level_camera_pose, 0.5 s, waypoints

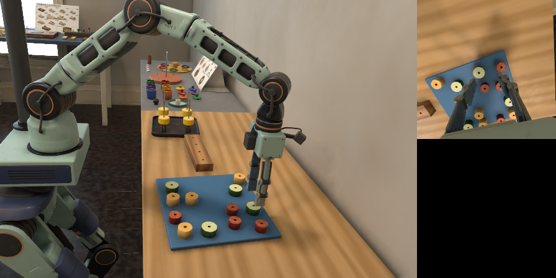R 170 480 741, -1 100 0, 17 0 -99, 58. Base. Camera 578, 4 42 91, 100 -9 0
R543620435499600500517500401058 B500500500

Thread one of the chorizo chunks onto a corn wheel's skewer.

R547625423500600500517500401058
